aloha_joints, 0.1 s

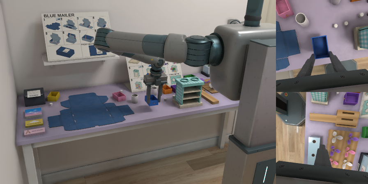R joints 83 56 -81 109 -93 95 -36, 569 -324 219, 0 0 -100, 100 -2 0, 0. L joints 93 49 -121 128 -114 65 -96, 480 245 77, 11 0 -99, -1 -100 0, 56. Torso joints 764. Base. Camera -877 820 762, 87 -30 -39, -33 -95 1
[1.624, 0.849, -2.110, 2.227, -1.985, 1.142, -1.669, 0.44, 1.453, 0.969, -1.409, 1.907, -1.616, 1.650, -0.623, 0.00, 0.764, 0.000, 0.000, 0.000]

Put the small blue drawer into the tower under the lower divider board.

[1.593, 0.756, -2.076, 2.333, -2.029, 1.219, -1.473, 0.42, 1.452, 0.969, -1.409, 1.906, -1.616, 1.649, -0.624, 0.00, 0.764, 0.000, 0.000, 0.000]
